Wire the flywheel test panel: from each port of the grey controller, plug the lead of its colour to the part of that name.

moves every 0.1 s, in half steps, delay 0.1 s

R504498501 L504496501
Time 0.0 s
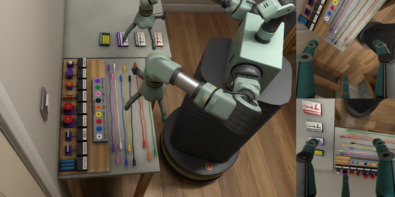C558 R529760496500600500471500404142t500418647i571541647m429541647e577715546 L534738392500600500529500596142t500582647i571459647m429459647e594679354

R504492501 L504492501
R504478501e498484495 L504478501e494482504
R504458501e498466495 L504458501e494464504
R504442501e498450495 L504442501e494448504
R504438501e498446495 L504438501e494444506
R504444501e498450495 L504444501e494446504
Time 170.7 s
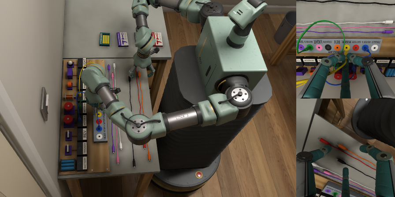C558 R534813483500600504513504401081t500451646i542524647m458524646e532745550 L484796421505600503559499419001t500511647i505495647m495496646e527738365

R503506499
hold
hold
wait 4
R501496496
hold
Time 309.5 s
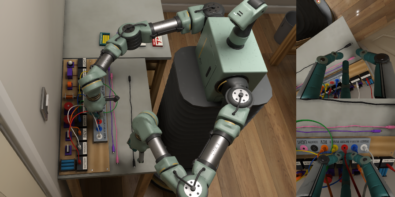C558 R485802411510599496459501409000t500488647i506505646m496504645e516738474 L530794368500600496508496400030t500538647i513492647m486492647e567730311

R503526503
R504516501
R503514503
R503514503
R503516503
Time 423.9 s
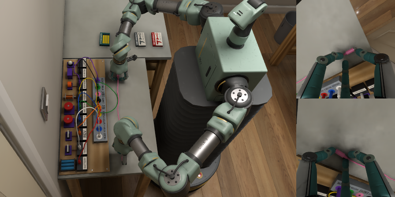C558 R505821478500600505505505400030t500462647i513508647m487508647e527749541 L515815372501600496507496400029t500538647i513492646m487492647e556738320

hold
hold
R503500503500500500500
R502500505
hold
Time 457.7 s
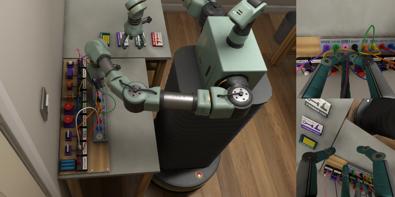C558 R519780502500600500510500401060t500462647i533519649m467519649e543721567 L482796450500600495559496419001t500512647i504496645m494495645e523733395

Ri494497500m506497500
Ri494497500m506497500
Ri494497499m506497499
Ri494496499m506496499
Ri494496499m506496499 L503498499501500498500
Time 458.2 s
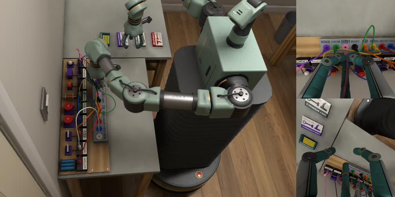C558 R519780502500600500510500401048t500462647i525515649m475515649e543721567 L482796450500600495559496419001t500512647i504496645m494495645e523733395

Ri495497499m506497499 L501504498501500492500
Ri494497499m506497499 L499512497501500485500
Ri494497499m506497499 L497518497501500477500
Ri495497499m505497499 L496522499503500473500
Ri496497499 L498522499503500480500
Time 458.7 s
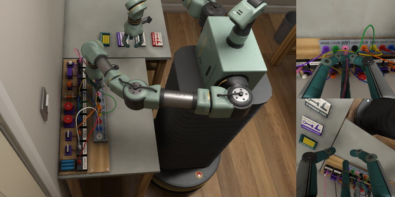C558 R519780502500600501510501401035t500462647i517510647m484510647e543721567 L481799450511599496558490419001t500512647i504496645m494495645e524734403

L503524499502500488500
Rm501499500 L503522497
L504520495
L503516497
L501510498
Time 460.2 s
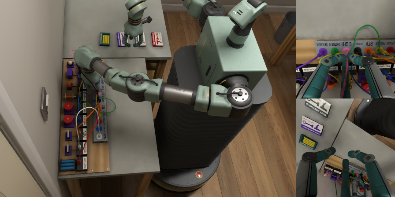C558 R519780502500600500510500401030t500463647i514508647m486508647e543721567 L479806450517599497557487419001t500512647i504496645m494495645e526737410

L512500496499500515500
L516502497499500523500
L520502498497500527500
L522502499497500528500
L520502498497500528500
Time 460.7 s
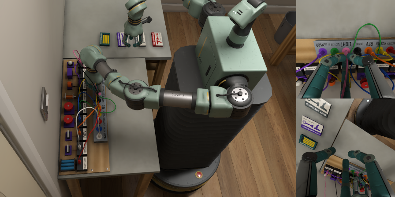C558 R519780502500600500510500400030t500463647i514508647m486508647e543721567 L481806450503600495558494419001t500512647i504496645m494495645e524739397

L516504497499498523500
L511506498
L503510497500500500500
L499512496501500490500
L497518497501500485500
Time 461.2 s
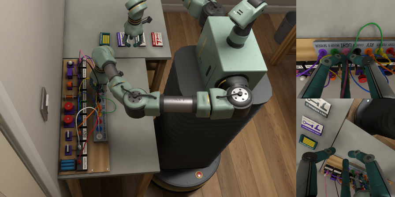C558 R519780502500600500510500400030t500463647i514508647m486508647e543721567 L482807450492599494559500419001t500512647i504496645m494495645e524740394

L498524495503500486500
L501528496
L502532494
L504526495
L506518496499500497500
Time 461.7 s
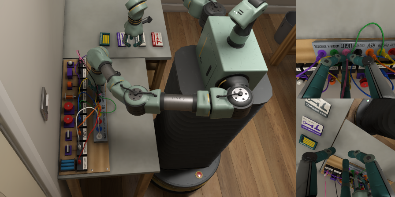C558 R519780502500600500510501401030t500463647i514508647m486508647e543721567 L481808450498600496559497419001t500511647i504496645m494495645e524741396

L505512498t500490495i493506495m508506495
L505508498t500493497i496504498m505504497
L505506498
hold
hold
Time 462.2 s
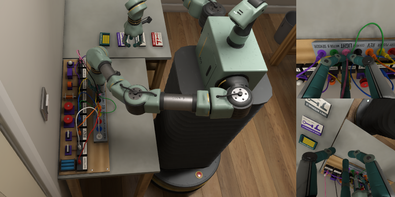C558 R519780502500600500510500401030t500463647i514508647m486508647e543722567 L481808450499600495559496419001t500512647i504496645m494495645e524740397

Lt500505499i504498500m496498500
hold
Lt500505499
Lt500505499i504499500m496498500
Lt500505499i505498500
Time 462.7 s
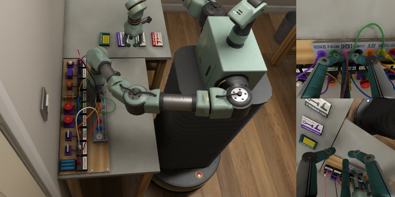C558 R519780502500600500510500400030t500463647i514508647m486508647e543721567 L482809450499600495559496419010t500518646i508494645m491493644e524741397

Lt500507500i505497501m496499499
Lt500509502i503498502m495499501
Lt500510501m496499501
Lt500509501m499500502
Lt500508500i500501500
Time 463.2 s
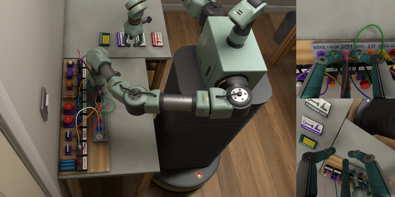C558 R519780502500600500510500401030t500463647i514508647m486508647e543721567 L482809450499600495559496419026t500532647i513491646m487492645e524741397

Lt500507500m501501501
Li501501500m500500501
Lm499500501
L503496497
L504492495
L504488493
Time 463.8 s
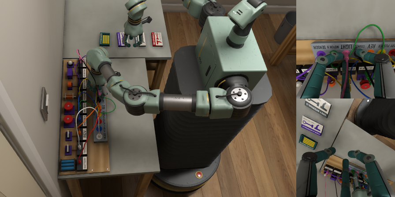C558 R519780502500600500510500400030t500463647i514508647m486508647e543721567 L482809450499600495559496419029t500538647i513492646m487492646e524741396

L506486494
L506486494
L506486494502500501500
L506484494
L507484492
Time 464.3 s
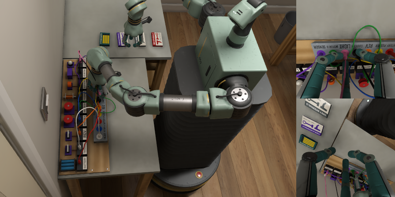C558 R519780502500600500510500401030t500463647i514508647m486508647e543721567 L483807449499600495558497419029t500538647i513492646m487492646e524739394

L506484494
L506486494
L504486493
L505486491
L507484492
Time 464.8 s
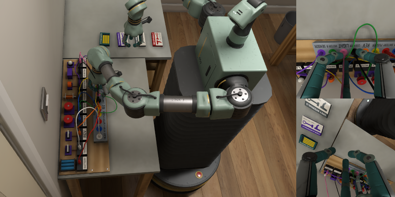C558 R519780502500600500510500401030t500463647i514508647m486508647e543721567 L483804448499600496559497419030t500538647i513492646m487492646e523738392

L506484494
L506484494502500501500
L506486494
L506486494
L506484494
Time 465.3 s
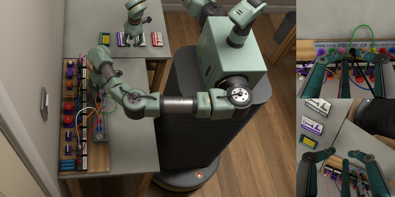C558 R519780502500600500510500401030t500463647i514508647m486508647e543721567 L484802447499600496558498419030t500538647i513492646m487492646e523736389

L506484494
L507482492
L503498499
hold
hold
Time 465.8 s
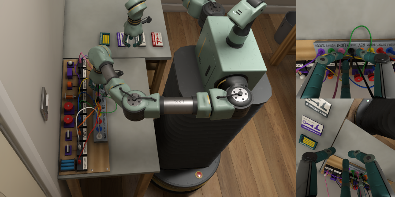C558 R519780502500600500510500401030t500463647i514508647m486508647e543721567 L484801446499600497558498419030t500538647i513492646m487492646e523736389

hold
hold
hold
L498498499
L493498502
L485500507
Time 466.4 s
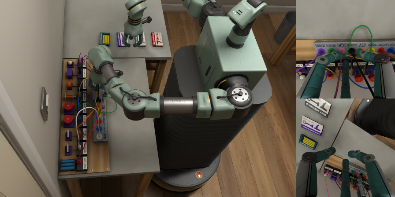C558 R519780502500600500510500400030t500463647i514508647m486508647e543721567 L484801447499600496559498419030t500538647i513492646m487492646e523736390

L477502511
L472502514
L473502512
L478502509
L485500506
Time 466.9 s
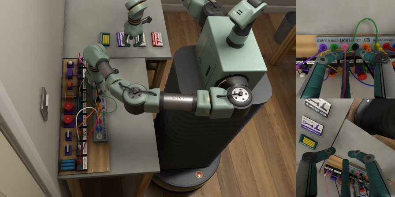C558 R519780502500600500510500401030t500463647i514508647m486508647e543721567 L478802449499600496559497419030t500538647i513492646m487492646e523736397

L493500502
hold
hold
hold
hold
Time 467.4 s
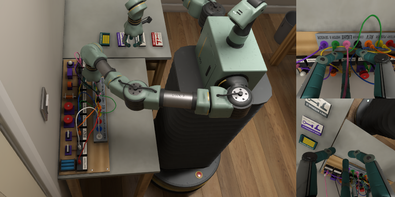C558 R519780502500600500510500401030t500463647i514508647m486508647e543721567 L476802450499600496558498419030t500538647i514493646m487492646e524736399

L503494499
L503488499
L503484499
L503482499
L505484498
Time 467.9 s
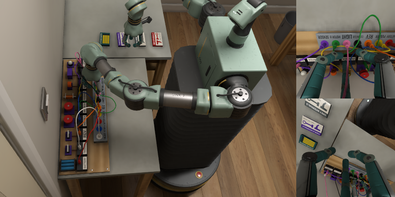C558 R519780502500600500510500401030t500463647i514508647m486508647e543721567 L476801450499600496559498419030t500538647i514493646m487492646e523735399

L505484498
L503484497
L503484497
L503484497
L503484499
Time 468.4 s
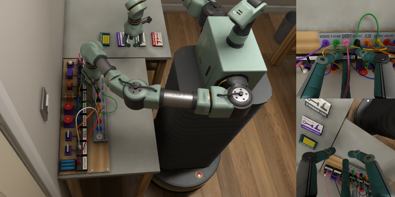C558 R519780502500600500510500401030t500463647i514508647m486508647e543721567 L476798450499600496558498419030t500538647i514492646m487492646e523733398

L503484499
L503482499
L505482498
L503480497
L503498497
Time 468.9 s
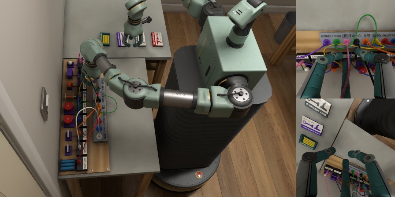C558 R519780502500600500510500400030t500463647i514508647m486508647e543721567 L476796450499600496558497419030t500538647i514492646m487492646e523731398

hold
hold
L505496498500500500500
hold
hold
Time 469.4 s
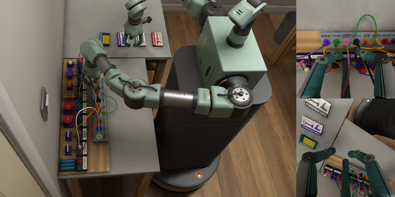C558 R519780502500600500510500401030t500463647i514508647m486508647e543721567 L476796450499600496558497419030t500538647i514492646m487492646e523732398

L502496501
L502498505
L502502511
L502504518
L500508523
L499510527
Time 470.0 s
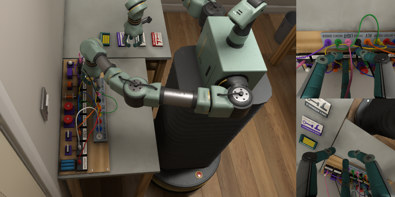C558 R519780502500600500510501401030t500463647i514508647m486508647e543721567 L476797453499600496558498419030t500538647i514492646m487492646e524732402

L499512527
L500508523
L503506516
L503502510
hold
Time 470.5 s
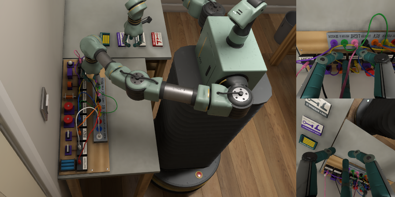C558 R519780502500600500510500400030t500463647i514508647m486508647e543721567 L475799458500600496558497419030t500538647i514492646m487492646e525734410

L502498501
hold
hold
hold
hold
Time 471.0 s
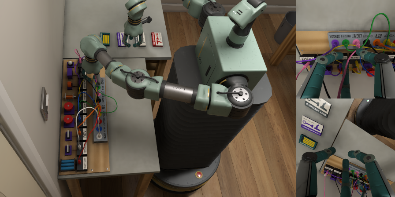C558 R519780502500600500510500401030t500463647i514508647m486508647e543721567 L475800459499600496558497419030t500538647i514492646m487492646e525734410

hold
L505496498
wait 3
L505494498
L505488498
L505484498
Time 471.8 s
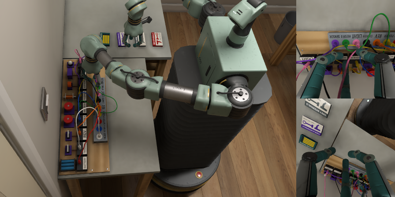C558 R519780502500600500510500401030t500463647i514508647m486508647e543721567 L475799459499600496558497419030t500538647i514492646m487492646e525733410

L503484497
L503484497
L503484497
L503484497
L505484498
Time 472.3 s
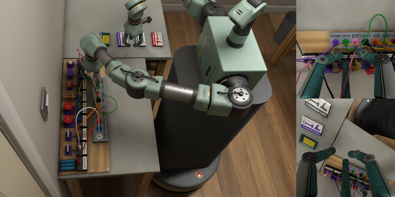C558 R519780502500600500510500400030t500463647i514508647m486508647e543721567 L475796459499600496558498419030t500538647i514492646m487492646e525731410

L505484498
L505484498
L503484497
L503484497
L503484497
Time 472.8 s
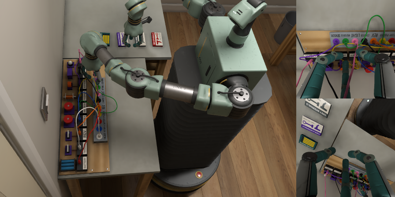C558 R519780502500600500510500400030t500463647i514508647m486508647e543721567 L475794459499600496559497419030t500538647i514492646m487492646e524730409

L503484497
L505484498
L505484498
L505484498
L503484497
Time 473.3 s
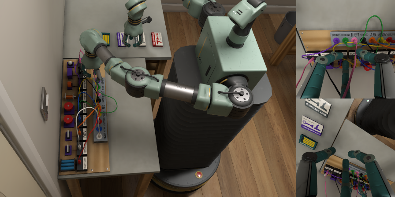C558 R519780502500600500510500401030t500463647i514508647m486508647e543721567 L475791459499600496558497419030t500538647i514492646m487492646e524728409

L503484497
L503484497
L505484498
L505484498
L505484498
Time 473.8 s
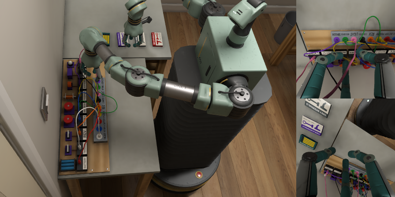C558 R519780502500600500510500401030t500463647i514508647m486508647e543721567 L475788459499600496558497419030t500538647i514492646m487492646e524726408

L503484497
L503484497
L503484497
L504484499
L505484498
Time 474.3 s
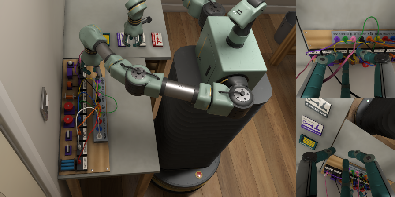C558 R519780502500600500510500401030t500463647i514508647m486508647e543721567 L475785459499600496559497419030t500538647i514492646m487492646e524724408

L505484498
L503484497
L503486497
hold
hold
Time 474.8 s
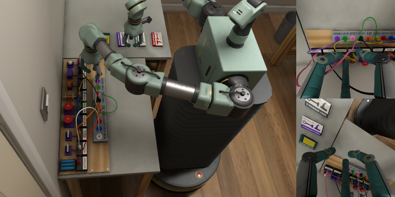C558 R519780502500600500510500401030t500463647i514508647m486508647e543721567 L475782459499600496558497419030t500538647i514492646m487492646e524722408

hold
L517500500
L534504501
L564510505
L588514507
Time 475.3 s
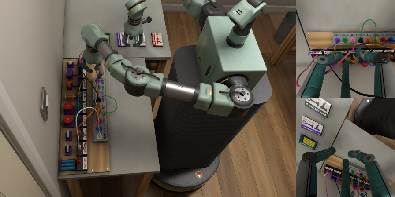C558 R519780502500600500510500400030t500463647i514508647m486508647e543721567 L482783459499600496558498419030t500538647i514492646m487492646e523723404

L613520509
L624522509
R503498499 L625522500
R503502497 L615518485501504498500e501542460
R504516489501500498500 L595512457501508498500e502538437
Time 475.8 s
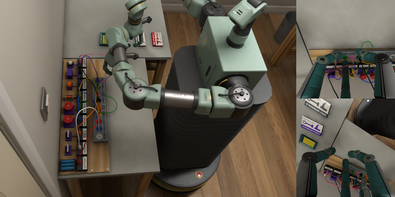C558 R519780502500600500510500400030t500463647i514508647m486508647e543722567 L508788459499600496558498418030t500538647i514492646m486492647e522730393

R505530479 L574506426501514498500e505532417
R505546472 L555500396503516499500e509516393
R505550472 L544496378501520496500
R506546481499500502500 L539494367501522496500
R506532487 L543492362499522497500m505511498
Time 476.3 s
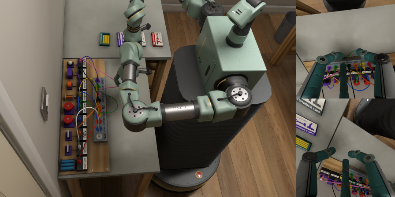C558 R519790497501600501510500401030t500463647i514508647m486508647e540727563 L517789439500600498547498412034t500538647i514492646m482486648e525734370

R506516494 L538490365502522501500m504506498
R503506499499500502500 L533492367500522500500
L530494369501522498500
L530496369501522498500
L532496369501520498500
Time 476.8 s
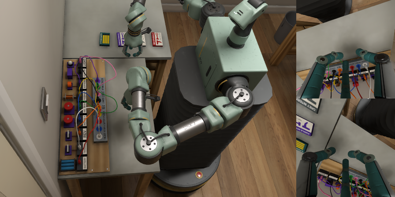C558 R520792497500600500510500401030t500463647i514508647m486508647e540729564 L525788406499600499530500404030t500538647i514492646m486492646e537731340

L535494368501520498500
L534494370501522496500
L531496373501522496500
L528504387501518496500
L524512407500514500500
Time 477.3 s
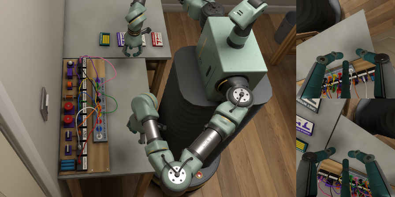C558 R520792496500600500510500401030t500463647i514508647m486508647e540729564 L531788378502600501515500401030t500538647i514492646m486492646e559728316

L517520438499510502500
L510522465
L505516487499504502500
L503508497
hold
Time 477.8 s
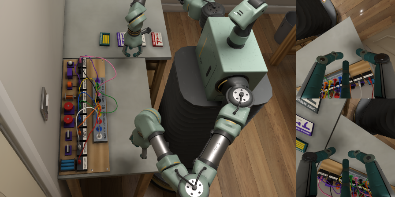C558 R520792497500600500510500401030t500463647i514508647m486508647e540729564 L533792372500600501510501401030t500538647i514492646m486492646e567729311

hold
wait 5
L499498502
hold
hold
hold
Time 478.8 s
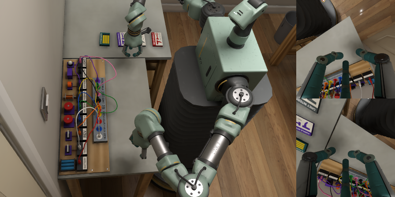C558 R520792497500600500510500401030t500463647i514508647m486508647e540729564 L532792372500600500510500401030t500538647i514492646m486492646e567729311

Li504498500m497498500
Li510494500m490494500
Lt500504500i513492500m487492500
Lt500513500i517490500m483490500
Lt500520500i519489500m481489500
Lt500526500i523487500m477487500
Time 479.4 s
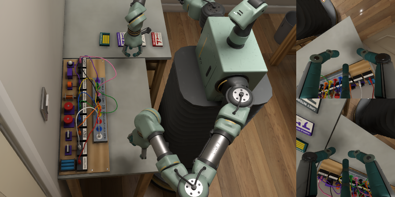C558 R520792497500600500510500401030t500463647i514508647m486508647e540729564 L532792372500600500510500401067t500550647i532481647m468481647e567729311

Lt500526500i524486500m476486500
Lt500523500i521488500m479488500
Lt500512500i524486499m476486499
Rt500508500i507505500m492505500 Lt500505500
Rt500500501i515509500m482511500 Lt500502500i510494499m490494499
